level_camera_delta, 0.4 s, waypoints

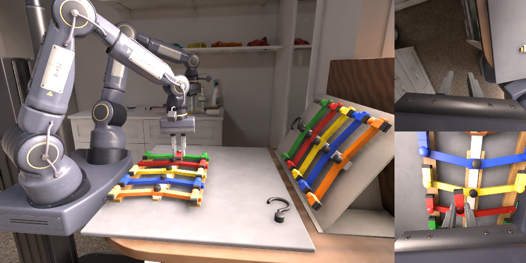R -67 283 738, 0 100 0, -100 0 0, 17. L -28 205 1149, 0 100 0, -45 0 -89, 30. Base. Camera 1190, -1 27 96, 100 2 0

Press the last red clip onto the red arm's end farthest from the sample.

R406504528500501501483 L500500500 B500500500
